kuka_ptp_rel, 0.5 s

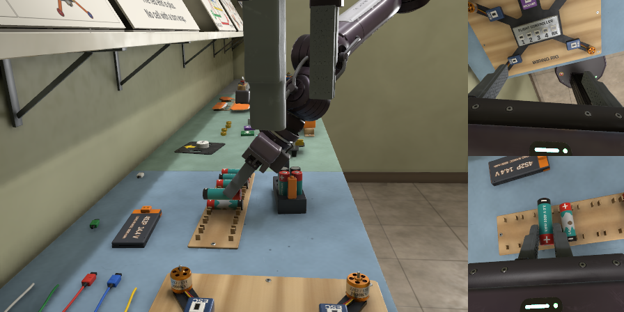R joints 88 10 -115 80 -37 -26 -39, 610 64 63, 57 24 -78, 28 -96 -10, 20. L joints 0 127 5 119 -73 34 126, 378 390 288, 0 0 -100, 0 -100 0, 110. Torso joints 785. Base. Camera 286 672 333, 45 -85 -29, -89 -45 -4

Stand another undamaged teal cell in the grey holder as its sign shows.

R: PTP_REL {A1 -3.70, A2 20.24, A3 17.42, A4 5.22, A5 -7.33, A6 25.04, A7 27.80}
R: GRIP(11.9)
L: PTP_REL {A1 0.05, A2 -0.17, A3 -0.30, A4 -0.08, A5 0.06, A6 -0.16, A7 -0.21}
